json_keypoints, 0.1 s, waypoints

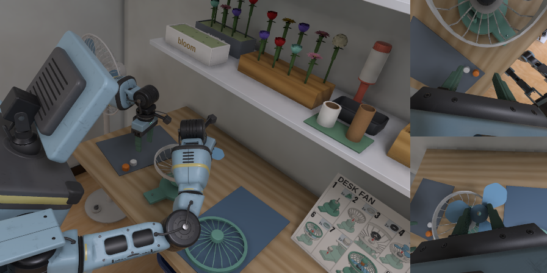R 677 -29 231, 53 32 -79, 52 -86 0, 38. L 536 158 172, -1 -2 -100, -86 -51 2, 66. Base. Camera 55 -749 967, 53 62 -58, 81 -57 14
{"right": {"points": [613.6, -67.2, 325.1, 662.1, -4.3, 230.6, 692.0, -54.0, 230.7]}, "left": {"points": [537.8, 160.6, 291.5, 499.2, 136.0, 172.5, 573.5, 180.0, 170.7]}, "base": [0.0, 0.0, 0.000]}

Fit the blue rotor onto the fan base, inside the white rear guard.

{"right": {"points": [573.6, -18.0, 304.5, 629.5, 32.9, 210.7, 641.0, 16.0, 210.6]}, "left": {"points": [502.7, 196.9, 261.5, 488.2, 153.7, 142.4, 514.0, 236.0, 140.7]}, "base": [0.4, 0.0, 0.000]}
